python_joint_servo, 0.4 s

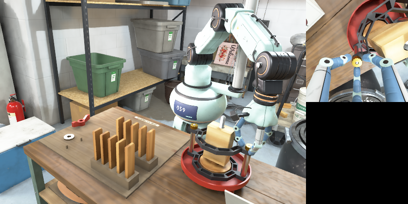R joints -43 49 60 -4 70 -161, 474 428 168, -1 -4 -100, -90 -43 3, 32, tips 0 -24 147, 20 12 147, -21 12 146. Torso joints 320. Base. Camera 1121 528 549, -74 -54 -39, -60 80 4
arm.servo_j([-0.745, 0.861, 1.054, -0.076, 1.214, -2.814])
arm.gripper.move(0.032)
arm.move_thumb(0.000, -0.024, 0.147)
arm.move_index(0.020, 0.012, 0.147)
arm.move_middle(-0.021, 0.012, 0.146)
torso.move(0.320)
base.move(0.000, 0.000, 0.000)

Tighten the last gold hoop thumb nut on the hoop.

arm.servo_j([-0.745, 0.860, 1.056, -0.076, 1.213, -2.814])
arm.gripper.move(0.029)
arm.move_thumb(0.000, -0.021, 0.147)
arm.move_index(0.018, 0.011, 0.147)
arm.move_middle(-0.018, 0.011, 0.146)
